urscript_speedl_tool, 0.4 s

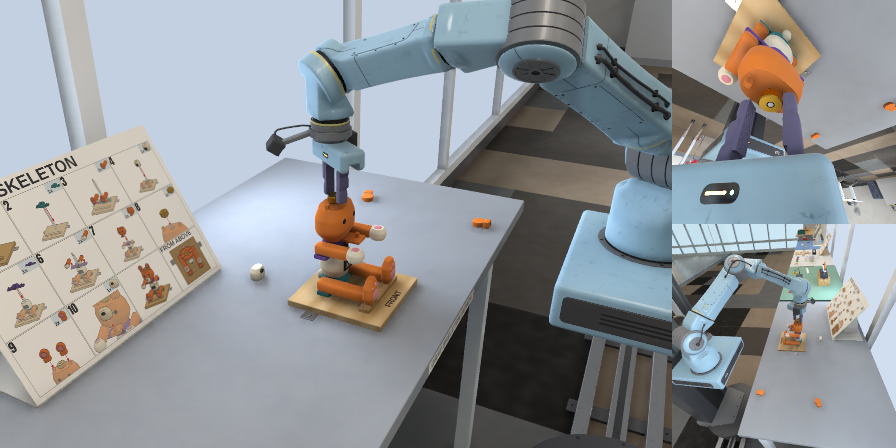R -10 406 965, 0 100 0, -48 0 88, 33. Camera 599, 0 44 90, 100 0 0

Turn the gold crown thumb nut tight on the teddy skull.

speedl(in_tool([0.026, -0.012, -0.001, -0.01, 0.00, -2.03]), a=5)
rq_move(137)
